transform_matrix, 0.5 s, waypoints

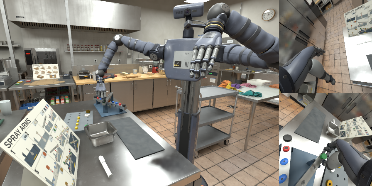R 362 -516 1030, 0 0 -100, 61 79 0, 17, tips 14 30 124, 24 63 125, 6 61 123, -10 40 62, -21 40 56. L 564 237 1328, 0 0 -100, -100 0 0, 96, tips 15 12 123, 21 -106 124, 4 -106 125, -13 -107 122, -28 -104 102. Base. Camera 1100 384 1392, -77 -58 -26, -60 80 1
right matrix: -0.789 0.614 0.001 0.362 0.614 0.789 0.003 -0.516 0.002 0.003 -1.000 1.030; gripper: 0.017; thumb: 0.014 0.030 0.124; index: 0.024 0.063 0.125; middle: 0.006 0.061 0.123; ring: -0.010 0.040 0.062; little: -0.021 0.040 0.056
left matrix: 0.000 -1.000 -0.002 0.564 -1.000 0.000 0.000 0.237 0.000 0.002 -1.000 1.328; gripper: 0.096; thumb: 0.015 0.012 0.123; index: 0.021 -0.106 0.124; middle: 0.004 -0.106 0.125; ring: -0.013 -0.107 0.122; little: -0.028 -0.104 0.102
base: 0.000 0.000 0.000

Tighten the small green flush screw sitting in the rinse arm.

right matrix: -0.283 0.959 0.000 0.364 0.959 0.283 0.005 -0.515 0.004 0.001 -1.000 1.030; gripper: 0.002; thumb: 0.017 0.048 0.118; index: 0.023 0.054 0.122; middle: 0.006 0.055 0.121; ring: -0.010 0.041 0.058; little: -0.021 0.041 0.052
left matrix: 0.000 -1.000 0.000 0.563 -1.000 0.000 0.001 0.237 -0.001 0.000 -1.000 1.328
